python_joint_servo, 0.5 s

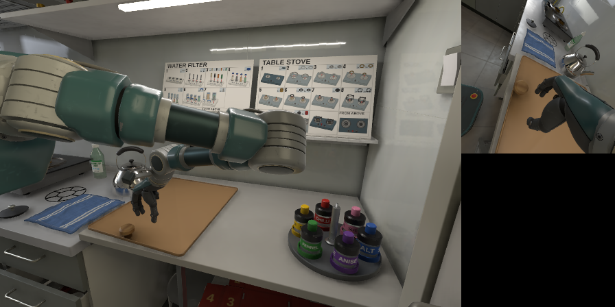R joints 65 63 -98 133 57 -40 6, 337 -67 934, -1 0 -100, 34 94 0, 56, tips 14 11 124, 24 83 125, 7 83 125, -10 40 66, -22 39 60. Torso joints 789. Base. Camera -174 -502 1303, 92 29 -27, 31 -95 0
arm.servo_j([1.139, 1.103, -1.712, 2.320, 0.997, -0.693, 0.105])
arm.gripper.move(0.056)
arm.move_thumb(0.014, 0.011, 0.124)
arm.move_index(0.024, 0.083, 0.125)
arm.move_middle(0.007, 0.083, 0.125)
arm.move_ring(-0.010, 0.040, 0.066)
arm.move_little(-0.022, 0.039, 0.060)
torso.move(0.789)
base.move(0.000, 0.000, 0.000)

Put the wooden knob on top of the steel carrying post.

arm.servo_j([1.162, 0.910, -1.779, 2.288, 1.032, -0.714, -0.009])
arm.gripper.move(0.057)
arm.move_thumb(0.015, 0.012, 0.124)
arm.move_little(-0.021, 0.039, 0.060)
